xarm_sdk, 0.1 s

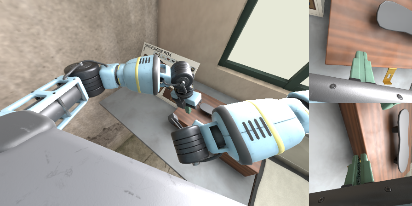R 395 -59 130, 55 -21 -81, 75 -30 59, 3. L 509 -14 131, 11 -31 -94, -39 -89 24, 0. Base. Head 20 50. Camera 159 26 561, 60 22 -77, 34 -94 0
right.set_servo_cartesian([395.3, -59.3, 129.5, 143.7, -0.2, 68.6])
right.set_gripper_position(27)
left.set_servo_cartesian([509.4, -13.5, 131.3, 165.5, -12.8, -20.3])
left.set_gripper_position(0)
base.move(0.0, 0.0, 0.0)
head.move(20.0, 50.0)

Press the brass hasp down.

right.set_servo_cartesian([373.0, -82.2, 120.5, 152.2, 0.0, 68.6])
right.set_gripper_position(2)
left.set_servo_cartesian([509.2, -13.0, 127.2, 165.4, -12.9, -20.4])
left.set_gripper_position(1)
base.move(-0.1, 0.0, 0.0)
